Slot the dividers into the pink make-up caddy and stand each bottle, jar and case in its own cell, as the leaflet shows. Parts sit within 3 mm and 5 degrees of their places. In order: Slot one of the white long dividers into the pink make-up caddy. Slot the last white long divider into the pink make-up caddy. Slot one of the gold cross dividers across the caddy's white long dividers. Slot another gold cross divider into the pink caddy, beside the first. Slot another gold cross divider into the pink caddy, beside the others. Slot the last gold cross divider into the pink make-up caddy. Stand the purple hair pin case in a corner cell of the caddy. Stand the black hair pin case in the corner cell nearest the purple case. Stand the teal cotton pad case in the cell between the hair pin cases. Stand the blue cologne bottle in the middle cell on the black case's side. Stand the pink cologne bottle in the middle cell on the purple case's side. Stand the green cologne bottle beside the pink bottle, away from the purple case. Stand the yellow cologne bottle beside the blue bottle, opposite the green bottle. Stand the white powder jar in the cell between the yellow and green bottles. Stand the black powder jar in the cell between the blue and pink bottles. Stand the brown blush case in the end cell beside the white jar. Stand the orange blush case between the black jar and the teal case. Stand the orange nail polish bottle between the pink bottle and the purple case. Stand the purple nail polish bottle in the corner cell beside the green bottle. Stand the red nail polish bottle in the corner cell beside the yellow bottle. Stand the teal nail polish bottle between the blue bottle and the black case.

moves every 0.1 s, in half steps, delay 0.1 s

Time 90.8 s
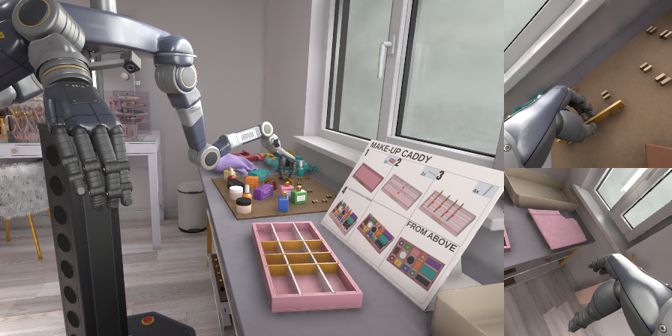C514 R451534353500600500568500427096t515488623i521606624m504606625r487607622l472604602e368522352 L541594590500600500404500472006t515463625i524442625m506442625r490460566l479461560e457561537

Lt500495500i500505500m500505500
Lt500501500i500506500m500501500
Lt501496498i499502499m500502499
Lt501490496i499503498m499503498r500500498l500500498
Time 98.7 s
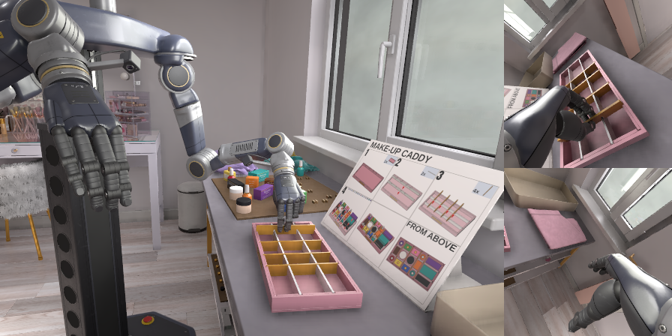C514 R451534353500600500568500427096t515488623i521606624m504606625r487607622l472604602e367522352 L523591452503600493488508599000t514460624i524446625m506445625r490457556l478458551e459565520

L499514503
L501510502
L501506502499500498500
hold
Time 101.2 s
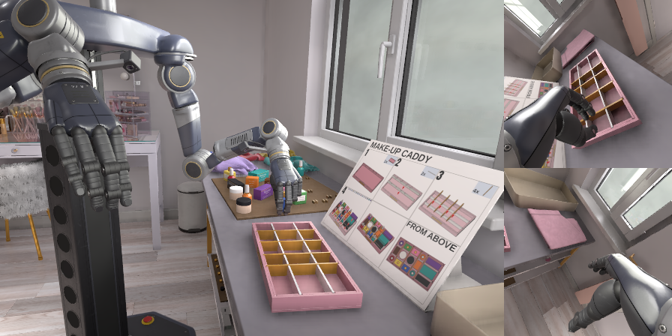C514 R451534353500600500568500427096t515488623i521606624m504606625r487607622l472604602e367522352 L522581464504600494477507597015t515468624i524438626m506438625r490460566l478461559e454566520

L486496623503466505500
L487498625503466505500
L485498626503466505500
L485498626504466503500
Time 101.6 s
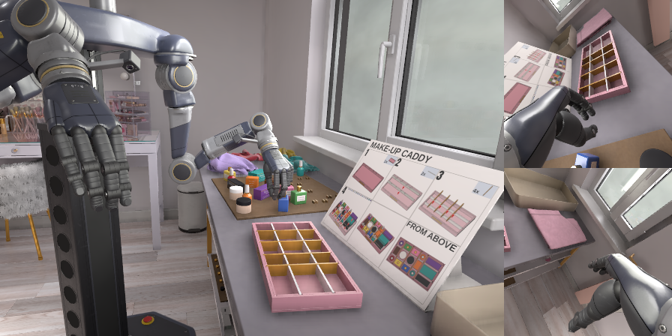C514 R450534353500600500568500427096t515488623i521606624m504606625r487607622l472604602e367522352 L519580490503600495453505588015t515468624i524438626m506438625r490460566l478461559e442568515

L485498626504466503500
L485498626504466504500
L488500623504466504500
L489504611504470503500
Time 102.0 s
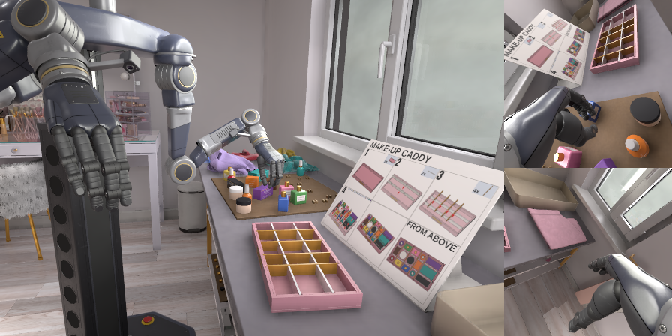C514 R450534353500600500568500427096t515488623i521606624m504606625r487607622l472604602e367522352 L516579518501600498431502572015t515468624i524438626m506438625r490460566l478461559e441568513

L489506590503476501500e505500520
L491508563503482501500
L496510536501490502500
L497508517501496502500
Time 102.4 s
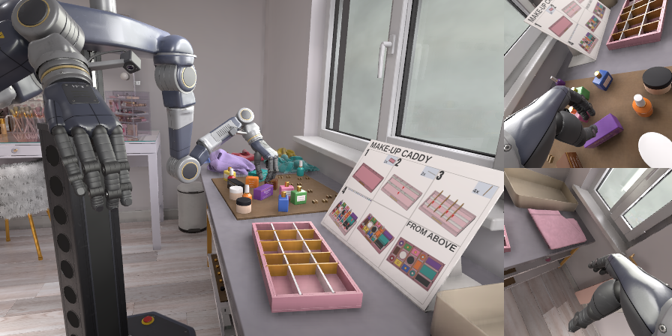C514 R451534353500600500568500427096t515488623i521606624m504606625r487607622l472604602e368522352 L514580538500600500418500558015t515468624i524438626m506438625r490460566l478461559e443568517

L499504507
hold
hold
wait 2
Lt500509500i500491500m500491500
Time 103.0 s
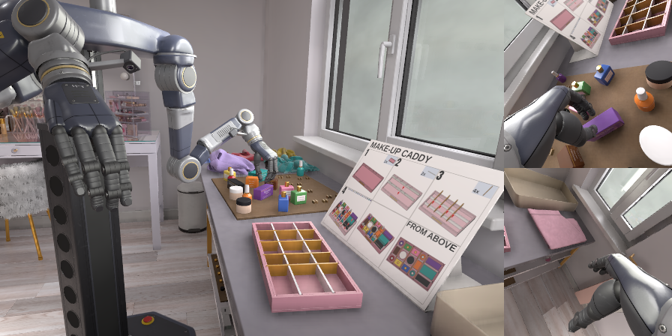C514 R451534353500600500568500427096t515488623i521606624m504606625r487607622l472604602e368522352 L514581540499600500417499556015t515468624i524438626m506438625r490460566l478461559e443568517

Lt500514500i500485500m500485500
hold
Lm500494500
hold
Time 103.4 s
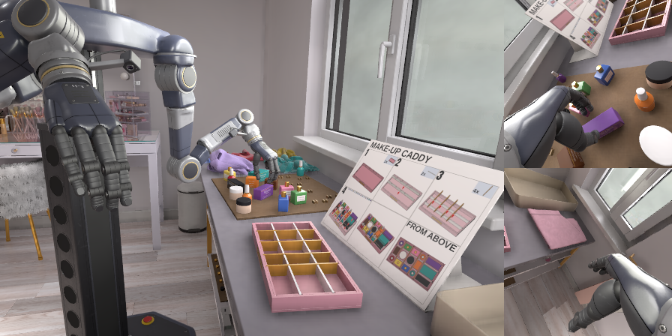C514 R451534353500600500568500427096t515488623i521606624m504606625r487607622l472604602e368522352 L514581540499600500417499556042t515481624i524424626m506424625r490460566l478461559e443568517

hold
L498504501
L498512501499498498500
L497522499
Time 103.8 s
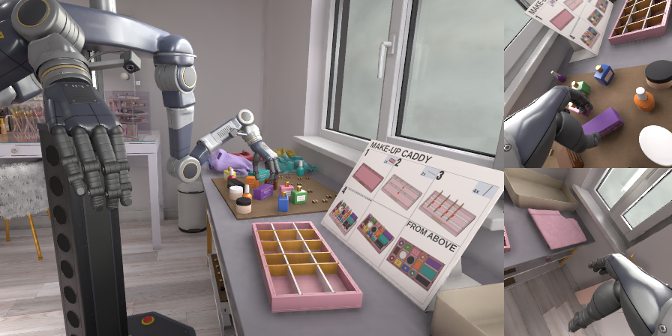C514 R451534353500600500568500427096t515488623i521606624m504606625r487607622l472604602e368522352 L514582540500600500417500556044t515482624i524423626m506424625r490460566l478461559e443568517

L497532499
L498532501
L498526501
L500514500
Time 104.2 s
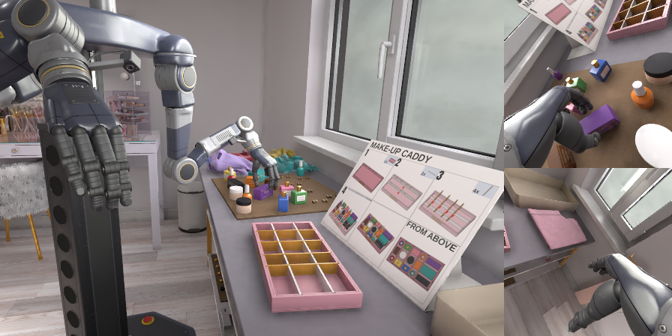C514 R451534353500600500568500427096t515488623i521606624m504606625r487607622l472604602e368522352 L513589540500600500417500555044t515482624i524423626m506424625r490460566l478461559e441568513

hold
L498500501
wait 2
Lt500495501i500506500m500505500
hold
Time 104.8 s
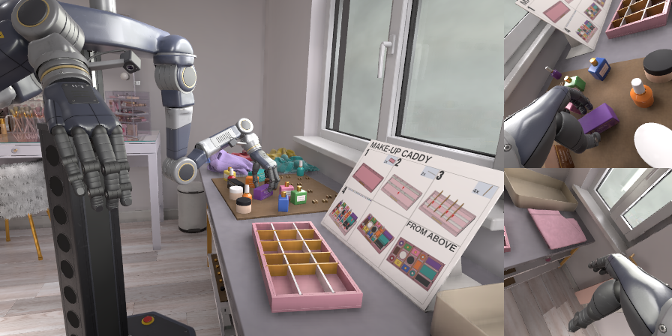C514 R451534353500600500568500427096t515488623i521606624m504606625r487607622l472604602e368522352 L513590540500600500417500555044t515482624i524424626m506424625r490460566l478461559e440568513

Lt500495500i500506500m500505500
Li500502500m500502500
Lt500491498i499505499m500504499r500500499
Lt501482496i499509498m500508497r500500497l501499498
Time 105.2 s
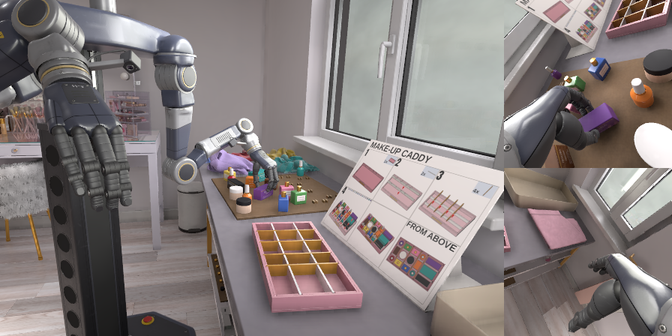C514 R451534353500600500568500427096t515488623i521606624m504606625r487607622l472604602e368522352 L513590540500600500417500555033t515477625i524430626m506429626r490460566l478461559e440568513

Lt502475493i498513497m500512496
Lt502478493i499512497m500511496r500500497l501499497
L498494501t502479494r500500497
L498484501t502482495i499510497m499509497r500500497l500500498
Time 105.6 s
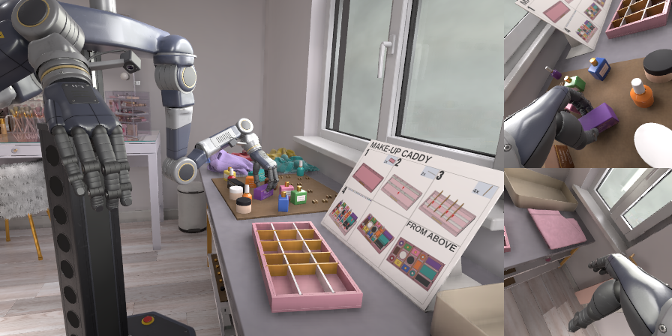C514 R451534353500600500568500427096t515488623i521606624m504606625r487607622l472604602e368522352 L513590540500600500417500555029t515475624i524431625m507431625r490460562l479460556e440568513

L500466500t502484496i499509498r500500497l500500498
L498446501t502485496i499508498m499507498l500500498
L503434496500498500500t501487497r500499497l500499498
L510430484500496500500i499507498m500506498l500499498
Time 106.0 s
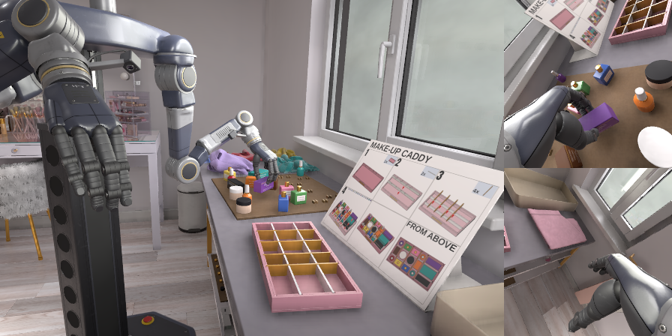C514 R451534353500600500568500427096t515488623i521606624m504606625r487607622l472604602e368522352 L513581540500600500417500555029t515475624i524431625m506431625r490460559l479460554e442568516

L519440462500494500500t501488497l500499498
L530458440500492500500r499499498l500499498
L542474419500488500500
L551488401500484500500t501486497r500499499
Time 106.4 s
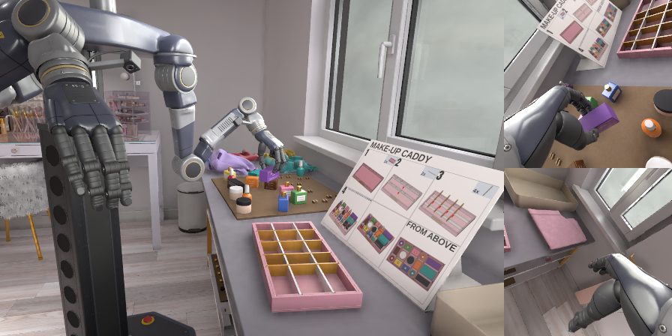C514 R451534353500600500568500427096t515488623i521606624m504606625r487607622l472604602e368522352 L519569529500600500414500550030t515476624i524431625m506431625r490458556l478458551e446567520

L551498392499484498500t501485496m500507498r500499500
L550502390499484498500i499508498e513498503
L544502386499482498500e522496509
L536504384499482498500
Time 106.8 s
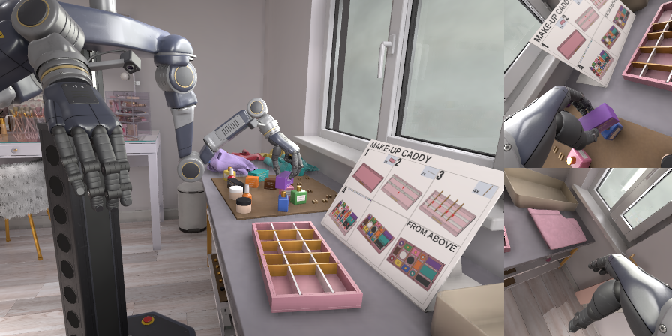C514 R451534353500600500568500427096t515488623i521606624m504606625r487607622l472604602e368522352 L532569501500600500407500538029t515475624i524431625m507431625r490457556l478458551e450567520

L526506382499484498500
L519508381499484498500
L515510378499482498500
L515510378499482498500
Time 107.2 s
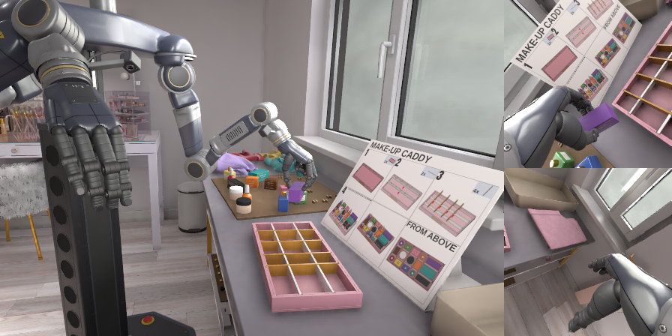C514 R451534353500600500568500427096t515488623i521606624m504606625r487607622l472604602e368522352 L536571474500600501403500525029t515475624i524431625m507431625r490457556l478458551e461565519

L513510379497484499500
L513510379498484501500
L513508379500482500500
L512508377499482498500e571458433
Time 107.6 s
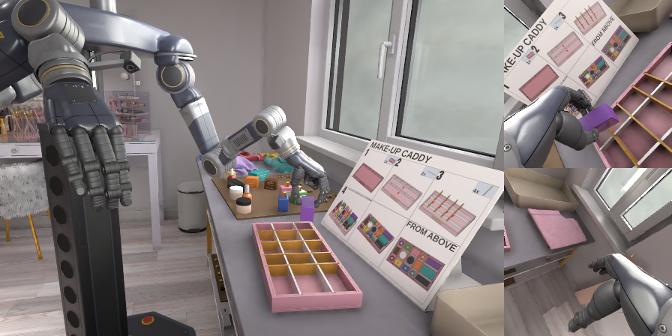C514 R451534353500600500568500427096t515488623i521606624m504606625r487607622l472604602e367522352 L539573450500600501401499514029t515475624i524431625m507431625r490457556l478458551e473560513

L512508377497484499500e562452422
L513508379497484499500e549448410
L514510381497484499500
L513510384497484499500
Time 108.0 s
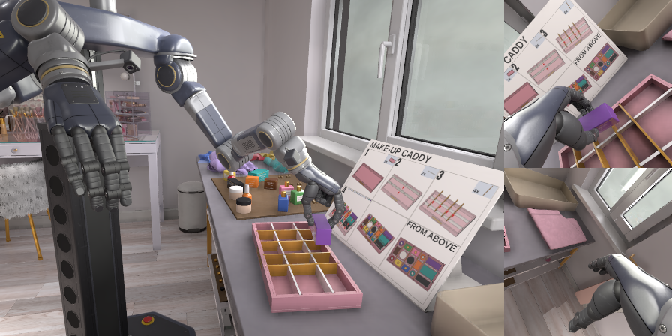C514 R451534353500600500568500427096t515488623i521606624m504606625r487607622l472604602e367522352 L543576422500600501400500501029t515475624i524431625m507431625r490457556l478458551e487550495

L511512396498486501500t502484497
L509516415498488501500
L507516443497490499500
L504512471t502485496m499507498
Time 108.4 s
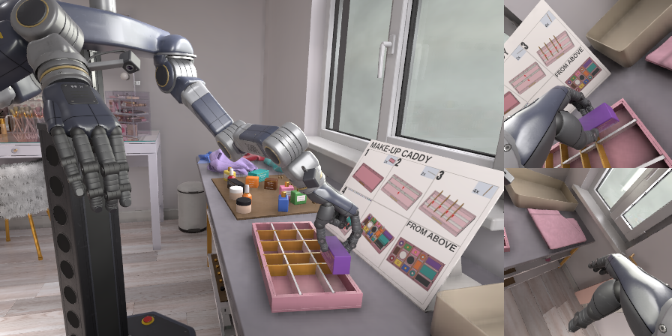C514 R450534352500600500568500427096t515488623i521606624m504606625r487607622l472604602e367522352 L545579399500600501400500491029t515475625i524431625m507431625r490457556l478458551e489536473

L503508492t502487497i499506499m499506498
L500504500t501489497m499505499
Lm500505499
Lt500490498
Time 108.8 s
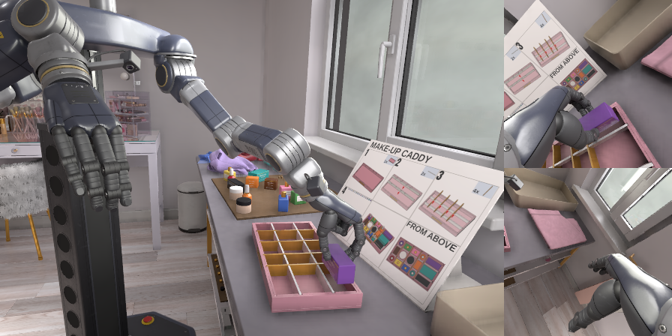C514 R451534353500600500568500427096t515488623i521606624m504606625r487607622l472604602e367522352 L545581397500600500401500490030t516475624i524431625m506431625r490457556l478458551e488533468

hold
L500502504t501489498
L499508503500502500500
L499520503
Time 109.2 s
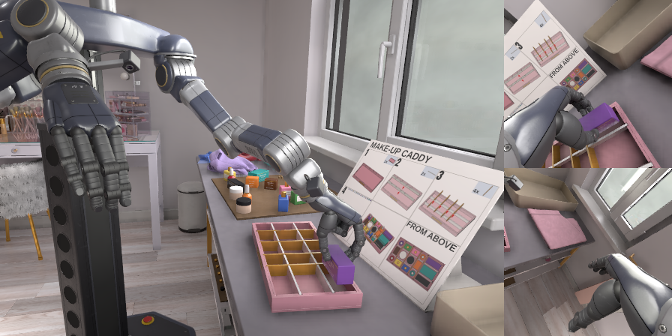C514 R450534352500600500568500427096t515488623i521606624m504606625r487607622l472604602e367522352 L545582397500600500400500490030t515476625i524431625m506431625r490457556l478458551e488533468

L497530504502502499500
L497532504t500490498i500505499m500504499
L496526502
L499518503i500504499
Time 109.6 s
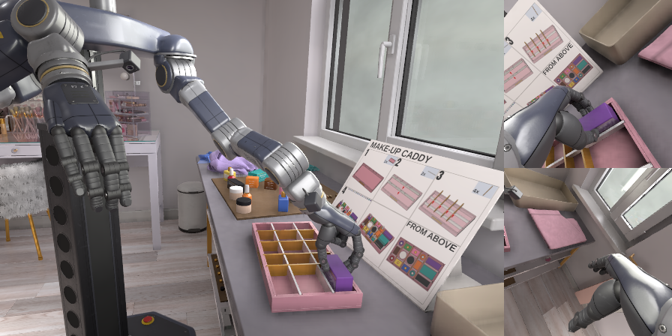C514 R450534352500600500568500427096t515488623i521606624m504606625r487607622l472604602e367522352 L545588397500600501400501491030t515476625i524431625m506431625r490457556l478458551e487534468

L499508503t501491498
L499502503
hold
hold
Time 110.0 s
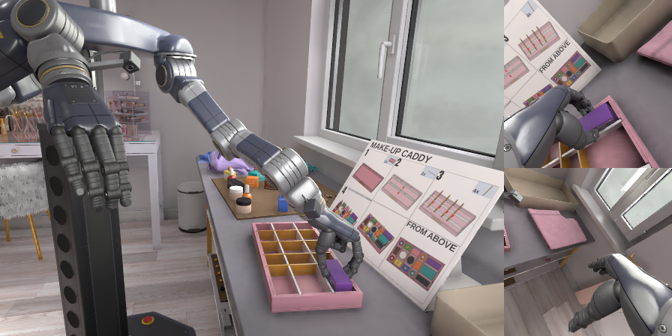C514 R450534353500600500568500427096t515488623i521606624m504606625r487607622l472604602e367522352 L545590397501600501400501491030t515476624i524431625m506431626r490457556l478458551e486535467

Lt500495499i500502499m500502499
Lt499500500i500501500m500501500
Lt500501500i500499500m500498500
Lt500503500i500497500m500497500
Lt500504500i500496500m500496500
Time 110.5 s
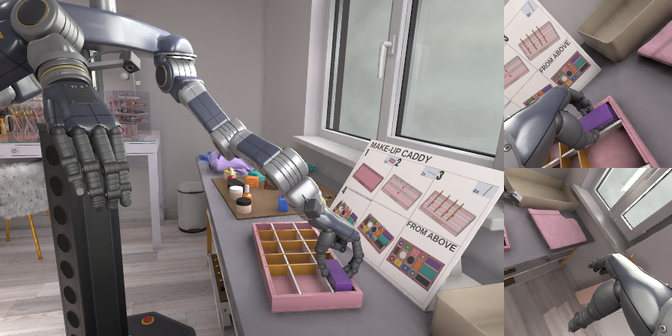C514 R450534352500600500568500427096t515488623i521606624m504606625r487607622l472604602e367522352 L545590397500600501400501491032t515477625i524430625m506430626r490457556l478458551e486535467

Lt500506500i500494500m500494500r500501502l500501501
Lt500504500m500496500r500501504l501503503
Ll501502505
Lr500501506l500501503
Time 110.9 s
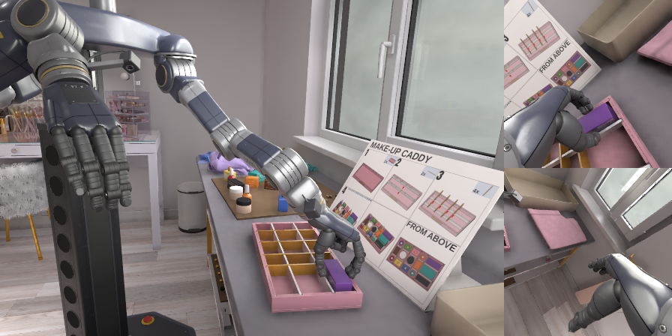C514 R450534352500600500568500427096t515488623i521606624m504606625r487607622l472604602e367522352 L545590397501600501400501491044t515483625i524424625m506424626r490458558l478460552e486535467

Ll500500502
L499494503r500501505l500500502
L498484505r500500502
L497474517r500500502l500500502
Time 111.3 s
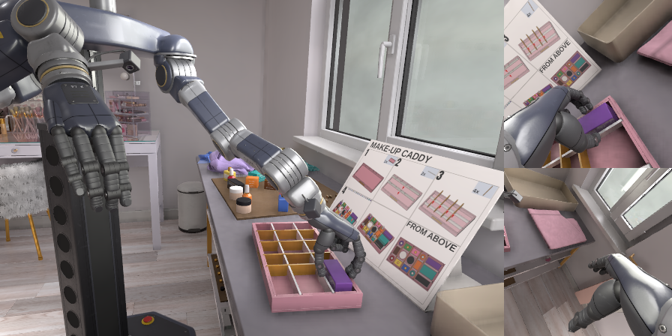C514 R450534352500600500568500427096t515488623i521606624m504606625r487607622l472604602e367522352 L545590397501600501400501491045t515483625i524423625m506424626r490460564l478461556e486535467

L494470537500498500500
L490472561500496500500l501500502
L488476587500494500500e506546575
L484484606500494500500e498552589
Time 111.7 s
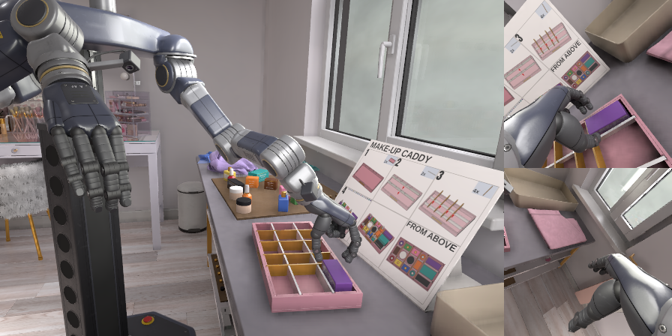C514 R450534352500600500568500427096t515488623i521606624m504606625r487607622l472604602e367522352 L544584404501600500401501490045t515483625i524423625m506424626r490460566l478461558e488540475

L481492619501494502500
L481496626501492502500
L481496628501490502500
L481496626500492500500
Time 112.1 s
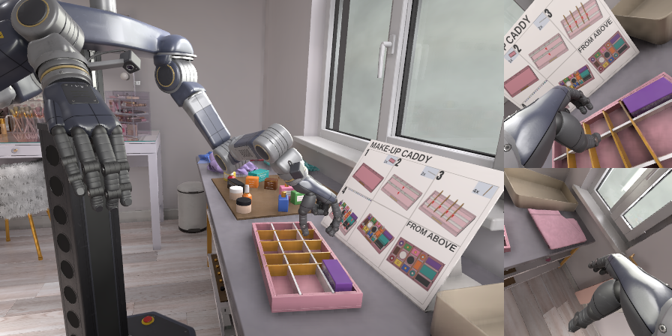C514 R451534353500600500568500427096t515488623i521606624m504606625r487607622l472604602e367522352 L540581429501600500401501484045t515483625i524423625m506424626r490460566l479461559e484552496

L481496626500492500500
L481496628503492501500
L481498628503492501500e426530548
L481498626501492502500
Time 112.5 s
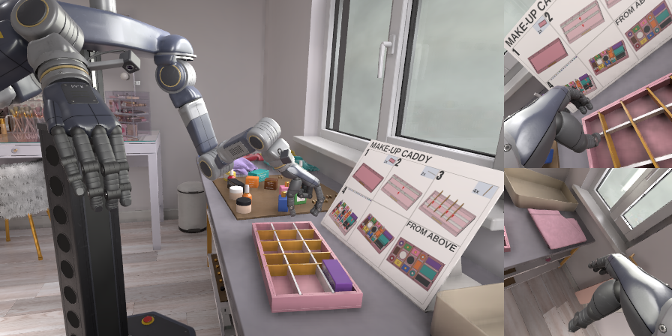C514 R450534353500600500568500427096t515488623i521606624m504606625r487607622l472604602e367522352 L536580457501600500402500478045t515483625i524423625m506424626r490460566l479461559e469562511

L481496626501492502500
L481496626502490499500
L481498626502490499500
L481498626503492501500
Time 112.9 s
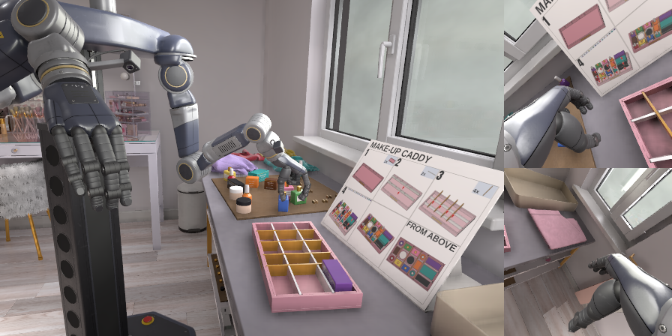C514 R451534353500600500568500427096t515488623i521606624m504606625r487607622l472604602e367522352 L532579485500600499404500472045t515483625i524423625m506424626r490460566l479461559e449567515

L481496623501492502500
L475496620500492500500
L464496616502492499500
L449498608502492499500
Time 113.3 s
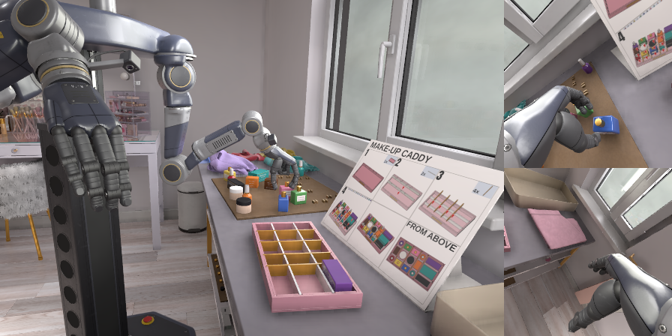C514 R451534353500600500568500427096t515488623i521606624m504606625r487607622l472604602e367522352 L528579512500600499406500466045t515483625i524423625m506424626r490460566l479461559e437568510

L435498598500492500500
L420498590500492500500
L410500583501492502500
L405502579501492502500e480486443
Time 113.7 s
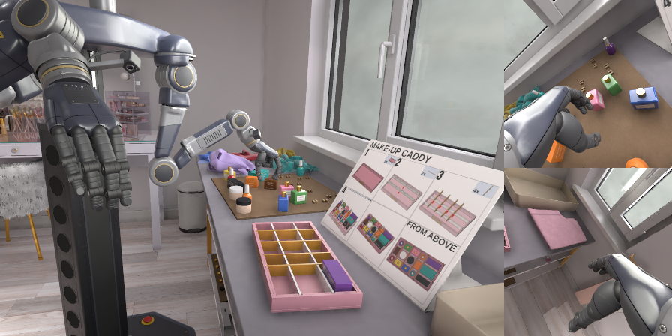C514 R450534353500600500568500427096t515488623i521606624m504606625r487607622l472604602e368522352 L511578537500600500409500459045t515483625i524423625m506424626r490460566l479461559e426566498

L404504577500492500500e496488448
L414506570500492500500
L432508556501494502500
L451512540
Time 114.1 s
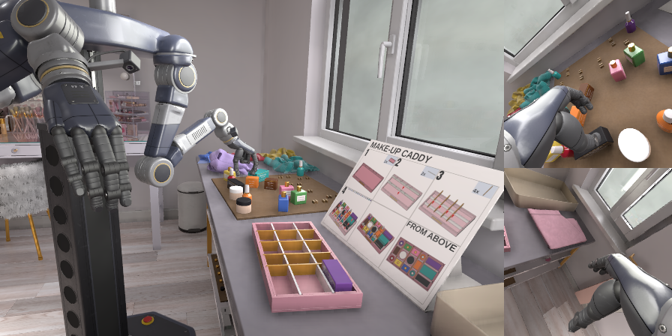C514 R450534353500600500568500427096t515488623i521606624m504606625r487607622l472604602e368522352 L493579551501600500411500454045t515483625i524423625m506424626r490460566l479461559e426564490

L471512523500498500500
L486510512
hold
hold
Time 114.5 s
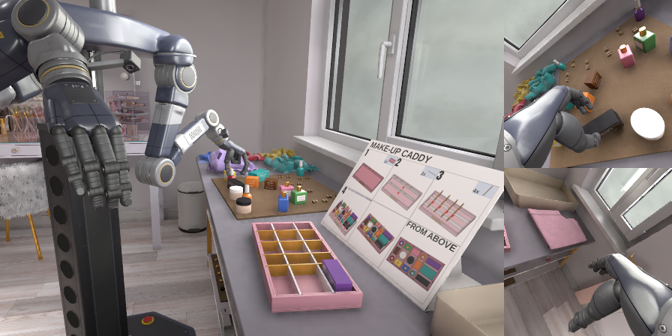C514 R451534353500600500568500427096t515488623i521606624m504606625r487607622l472604602e368522352 L486581557501600500412500453045t515483625i524423625m506424626r490460566l479461559e427564488

hold
L501508502
L499518503501500502500
L498528501
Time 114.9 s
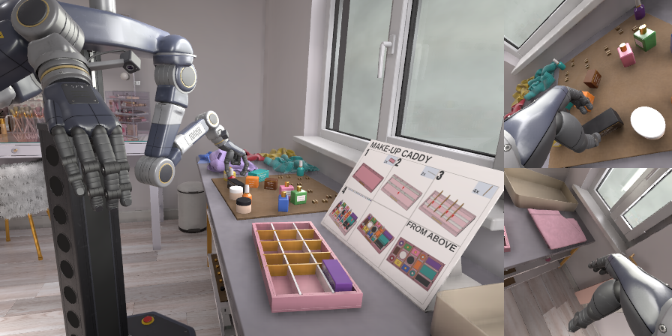C514 R451534353500600500568500427096t515488623i521606624m504606625r487607622l472604602e368522352 L486583558500600500412500453045t515483625i524423625m506424626r490460566l479461559e427563488

L498536501500502500500
L499530503
L498520501
hold
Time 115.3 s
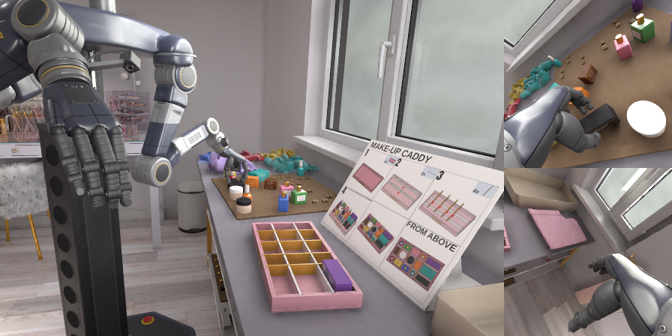C514 R451534353500600500568500427096t515488623i521606624m504606625r487607622l472604602e368522352 L486590557500600500411500454045t515483625i524423625m506424626r490460566l479461559e425562485

hold
L499500503
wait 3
Lt500494500i499505500m500506500
hold
Lt500495500i500505500m500506500
